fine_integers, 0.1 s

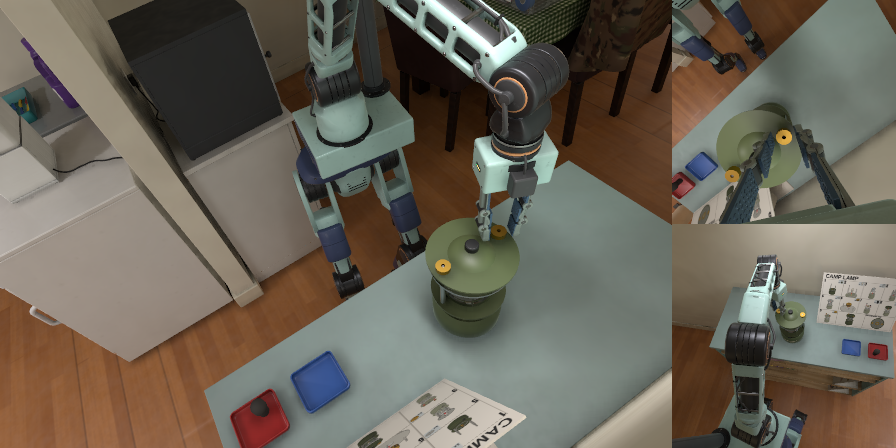R 532 112 1107, 1 -1 -100, 27 96 -1, 37. Base. Camera 878 -192 1706, -63 7 -77, 34 92 -20
53173,11184,110669,4271,31046,-195,3682,0,0,0

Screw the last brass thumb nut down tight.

53154,11153,110675,4369,31035,-196,2084,-14,23,0
